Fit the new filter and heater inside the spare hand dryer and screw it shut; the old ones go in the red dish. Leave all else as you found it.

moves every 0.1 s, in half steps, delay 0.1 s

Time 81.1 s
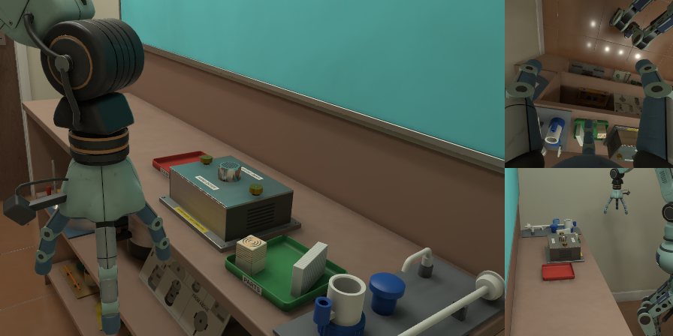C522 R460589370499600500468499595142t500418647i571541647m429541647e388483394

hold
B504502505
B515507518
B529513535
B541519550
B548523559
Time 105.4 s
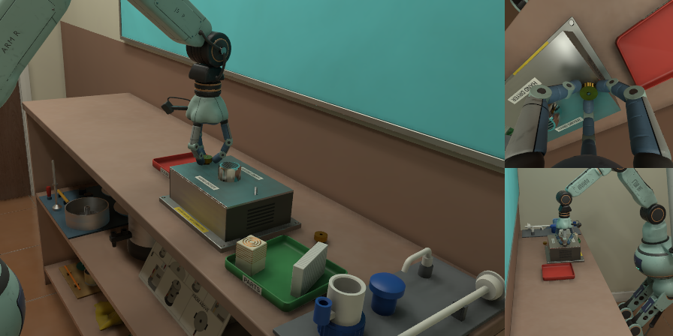C522 R476605516500600500548500588028t500477645i519511645m481511646e423497462

Rt500497501i503502501m497502501
R502500506t500497501i503502501m497502501
R510498518
R520500520i502501500
R535500509
R539500508i501500500
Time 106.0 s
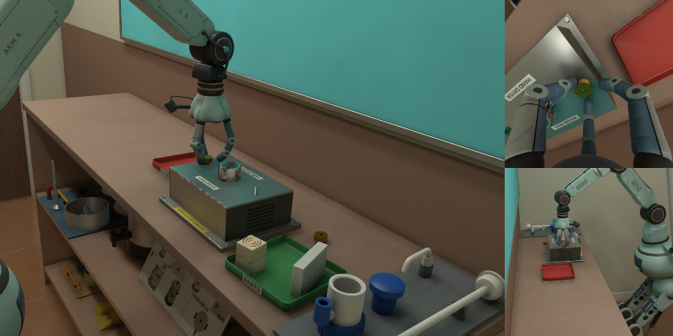C522 R477604519500600500548500588039t500469648i522513646m478513646e425499464

R533500522t500507498
R511500533t500508498
R488500538t500508498
R467500529t500506498
R452500516
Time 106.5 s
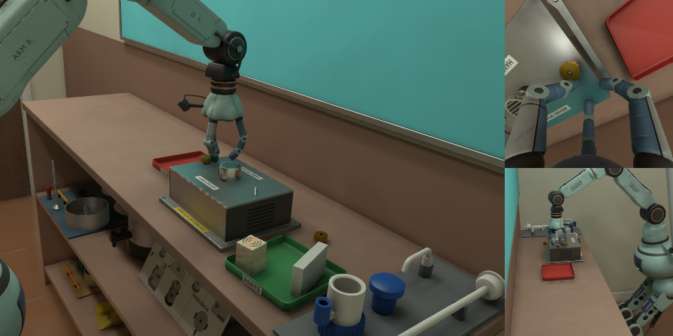C522 R483604524500600500547500588035t500477646i523513646m477513646e428503468

R455502494t500496501
R469502477t500494502
R491500468t500493503
R513500467t500492503
R534502472t500492503
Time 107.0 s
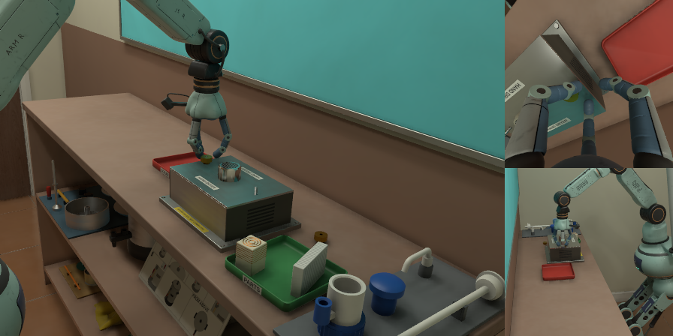C522 R474604523500600500548500588033t500479645i523513646m477513646e423499466

R549502483t500497501
R545502503t500503499
R531500520t500506499
R509500532t500507498
R489498536t500508498
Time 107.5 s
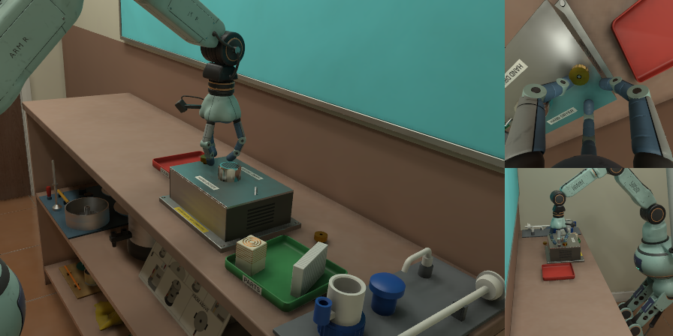C522 R483604521500600500548500588041t500467648i523513646m477513646e428502466

R467500532t500508498
R446500521
R451498496
R467500475t500495501
R492500467t500494501
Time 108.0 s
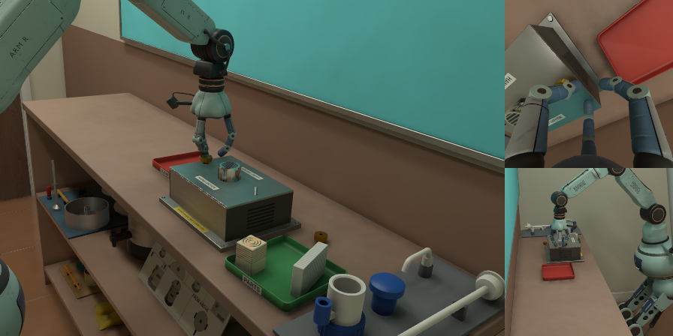C522 R476604526500600500547500588033t500480645i523513646m477513646e425501468

R513502467t500493502
R533500474t500493502
R549500483
R547500501
R533500522t500506499
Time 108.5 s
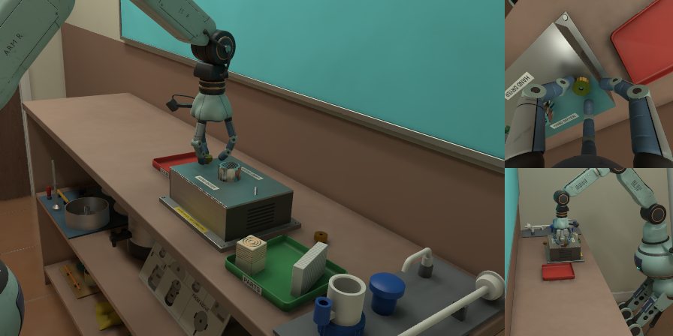C522 R479604519500600500548500588041t500467648i523513646m477513646e425500464

R509500532t500506499
R489500536t500507499
R467500532t500507498
R446500521
R449500497
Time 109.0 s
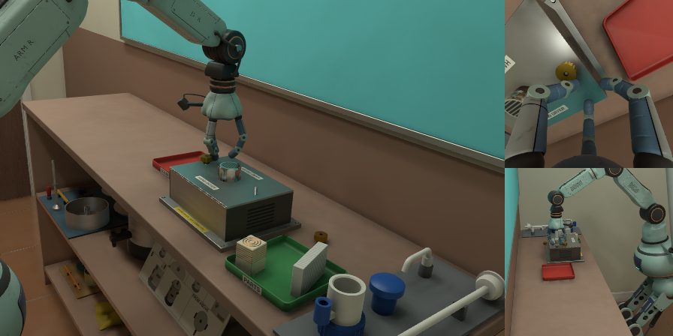C522 R482604525500600500547500588034t500478645i523513646m477513646e427503468

R467502475t500495502
R492500467t500494502
R515500468t500494502
R533500474t500493502
R549500483t500498501
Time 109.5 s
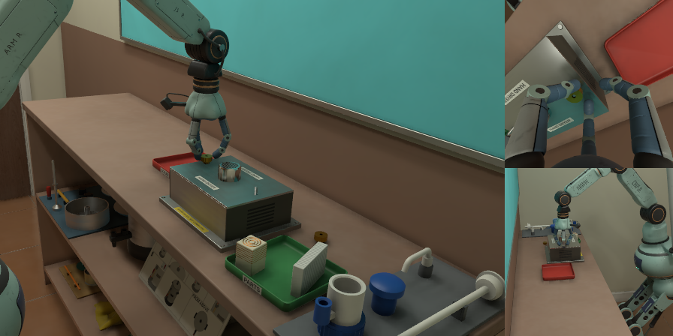C522 R474604521500600500548500588037t500473647i523513646m477513646e423498465

R547500501t500504499
R533500522t500506499
R509500532t500506498
R488500538t500506498
R468500531t500506498
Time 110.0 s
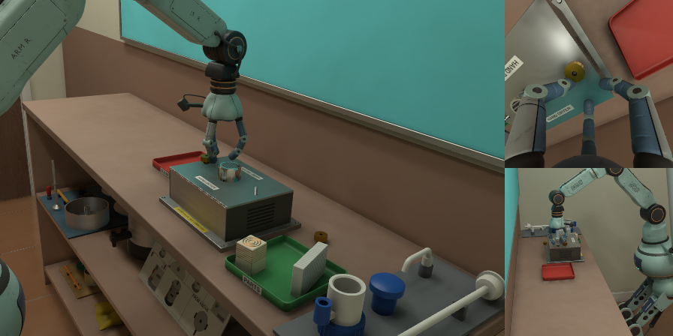C522 R484604522500600500548500588039t500470648i523513646m477513646e428503467

R448500520t500504499
R449500497
R466500477t500494502
R491500468t500494502
R515502468t500494502
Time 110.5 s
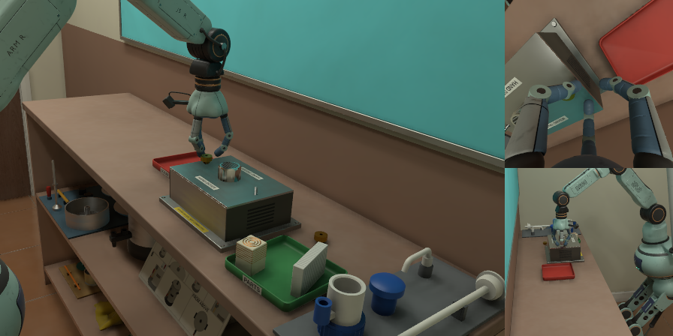C522 R474604524500600500548500588034t500478645i523513646m477513646e423499466

R533500474t500494502
R549500483t500498501
R547502501
R533500522t500506499
R509500532t500506499
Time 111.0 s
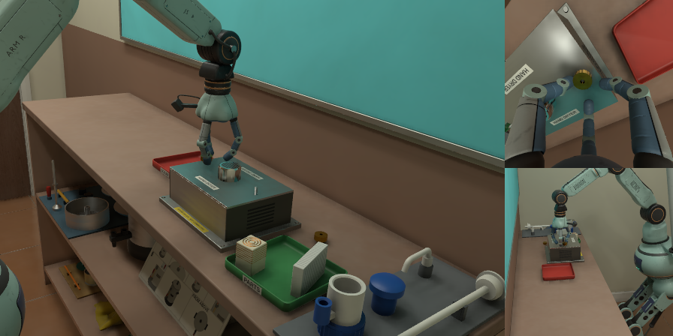C522 R482604519500600500548500588041t500468648i523513646m477513646e427500465

R487498536t500507498
R467500532t500506498
R448500522t500506498
R448500498t500497501
R466500477t500494502
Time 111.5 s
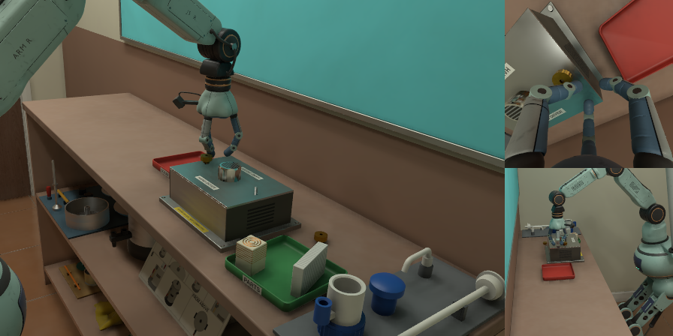C522 R479604527500600500547500588032t500481644i523513646m477513646e426502468

R492500467t500494502
R515500468t500494502
R520502469t500494502
R510504467t500498500
R497504476t500501499
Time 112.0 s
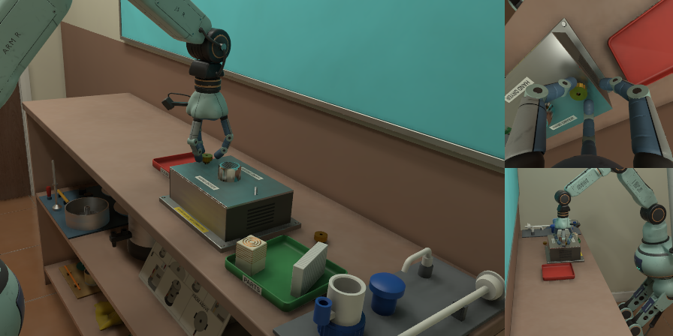C522 R476604519500600500548500588039t500470648i523513646m477513646e423498464

Rt500502499
Rt500511499i496498500m504498500
Rt500511500
Rt500505500i496498500m504498500
Rt500503500i496498500m504498500
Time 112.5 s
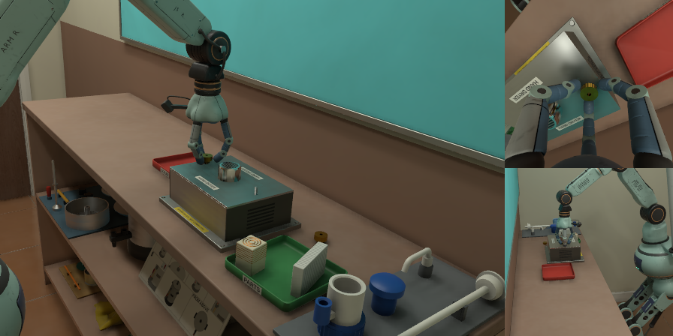C522 R476604516500600500548500588030t500479646i521512646m480512647e423497462

Rt500499500i496498500m504498500
Ri496498500
Rt500505498i496497498m506497497
Rt500509496i491495495m510494494
R500500500500474500500i491495495
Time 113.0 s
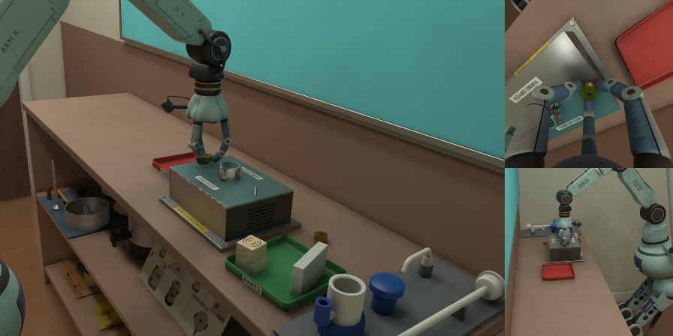C522 R476604516500600500548500588024t500480647i517510647m483510647e423497462

R500500500500426500500t500509496i489494494m511494494
R500498500499392499500t500510495i488493493m513493493
R500498500499382499500t500512494i486492492m515492492
R500496500500382500500t500514494i484491491m517491491
R500494500500380500500t500515493i483490490m519490489
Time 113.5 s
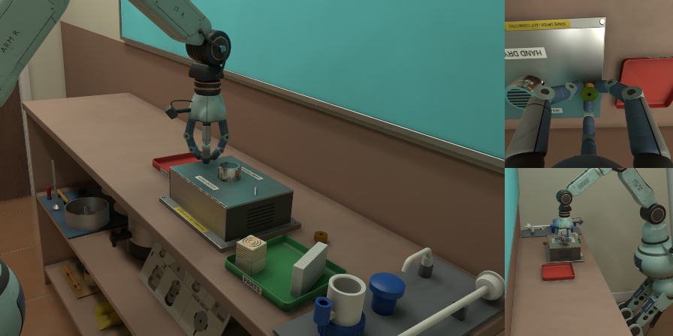C522 R476604516500600500481500598021t500482646i516510645m484509646e423497462

R500492500499408499500
R500496500499456499500
R500500500500488500500
R500500500500498500500t500512495i486491492m516492492
Rt500509496i489493494m513494494
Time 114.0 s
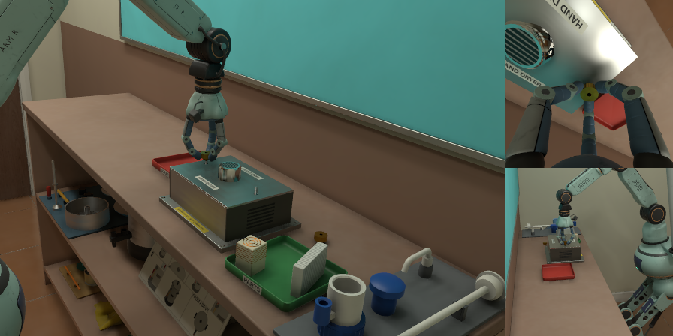C522 R476603516500600500426500567021t500482646i516510645m484509646e422496462

R500492500
R499480499
R493466501500510500500
R481454503500526500500
R453458507500542500500t500511495i487492493m514493493
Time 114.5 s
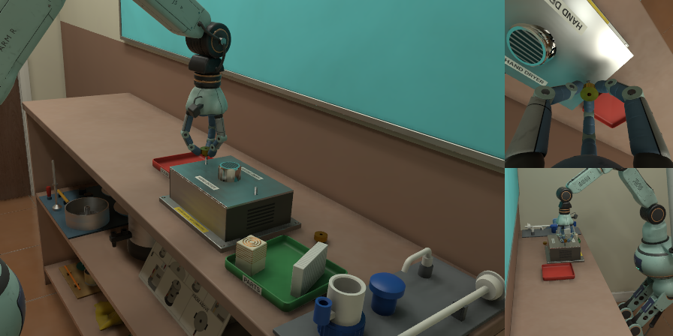C522 R475599516500600500427500569021t500482646i516510645m484510646e421495461

R417476512501552501500t500512494i485491492m516492491
R394496516501558501500t500514493i483490491m518491490
R391510519499560501500i482490490m519490489
R401532518500566503500t500514493
R418562514501572501500
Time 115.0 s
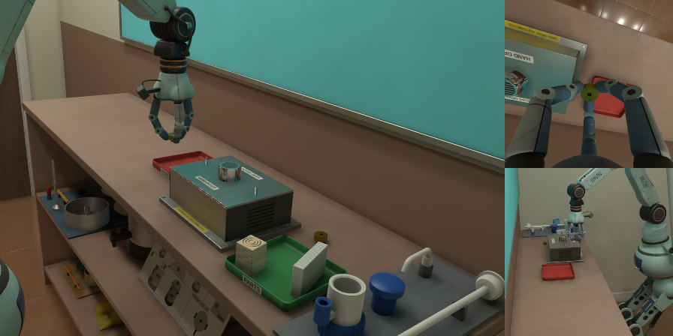C522 R453594520501600500467500594021t500483646i516510645m484510646e410488457

R446588508501572501500
R471604507501568501500
R490602504501556501500
R499590501501546501500
R500568500501532501500
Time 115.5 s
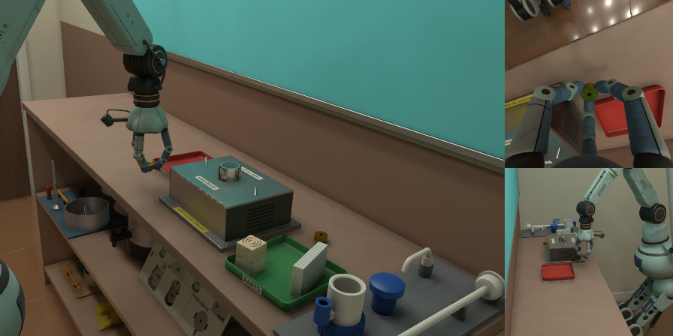C522 R440617522500600500528500596021t500483646i516510645m484510646e412493466

R501542499500516500500
R501522499t500512495i485491492m516492492
R500510500t500509496i488493494m513494494
hold
Rt500510495i487492493m514493493
